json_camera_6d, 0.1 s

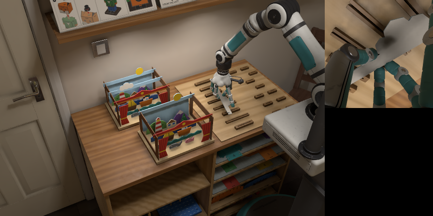R 311 -69 1800, 3 75 66, -98 16 -13, 19, tips 0 -17 146, 100 -32 140, 10 15 146, -9 15 146, -95 -31 143. Base. Camera 1213, -3 -75 -66
{"arm": {"position": [0.311, -0.069, 1.800], "rotation": [0.205, 0.640, -0.740, -0.978, 0.161, -0.133], "gripper": 0.019, "thumb": [0.000, -0.017, 0.146], "index": [0.100, -0.032, 0.140], "middle": [0.010, 0.015, 0.146], "ring": [-0.009, 0.015, 0.146], "little": [-0.095, -0.031, 0.143]}, "base": [0.000, 0.000, 0.000]}

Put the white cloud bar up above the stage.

{"arm": {"position": [0.311, -0.073, 1.797], "rotation": [0.206, 0.640, -0.740, -0.978, 0.160, -0.133], "gripper": 0.004, "thumb": [0.000, -0.007, 0.142], "index": [0.100, -0.033, 0.140], "middle": [0.008, 0.008, 0.143], "ring": [-0.006, 0.008, 0.143], "little": [-0.095, -0.031, 0.143]}, "base": [0.000, 0.000, 0.000]}
